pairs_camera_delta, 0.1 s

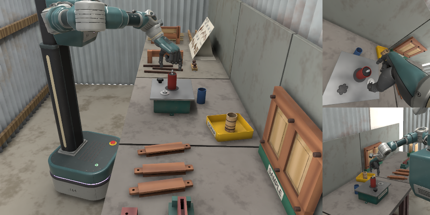R 43 -186 1229, 0 88 48, 93 18 -32, 48, tips 15 4 124, 15 91 126, 7 44 74, -10 40 66, -22 39 60. Base. Camera 634, 1 -87 -48

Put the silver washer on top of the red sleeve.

position x=-15 y=+37 z=-9 rotation rx=+0.0 ry=+0.0 rz=+0.1 grip=-12 thumb thumb_x=+1 thumb_y=+10 thumb_z=-15 index index_x=+0 index_y=-8 index_z=-12 middle middle_x=+0 middle_y=+0 middle_z=+0 ring ring_x=+0 ring_y=+0 ring_z=+0 little little_x=+0 little_y=+0 little_z=+0
